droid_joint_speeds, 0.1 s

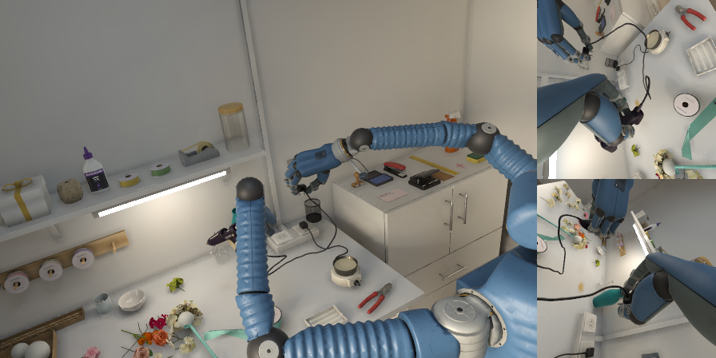R joints 119 2 84 69 -91 -40 1, 784 267 370, 56 8 -82, 28 92 28, 28, tips 28 48 198, 37 101 200, 7 103 200, -22 97 194. L joints 90 70 130 97 85 93 132, 651 582 317, 37 46 -80, -51 83 24, 25, tips 26 -49 197, 36 -103 199, 7 -97 200, -22 -95 194. Torso joints 59. Camera -441 898 1082, 84 -34 -43, -44 -89 -15

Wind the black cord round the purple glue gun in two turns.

[0.19, 0.44, 0.08, 0.32, 0.23, -0.25, 0.10, 0.91, -0.010, -0.003, 0.008, 0.000, 0.000, 0.000, 0.000, 0.000, 0.000, 0.000, 0.000, 0.000, 0.35, 0.01, -0.25, -0.25, 0.51, 0.02, -0.59, 0.93, 0.000, 0.000, 0.000, 0.000, 0.000, 0.000, 0.000, 0.000, 0.000, 0.000, 0.000, 0.000, 0.002]
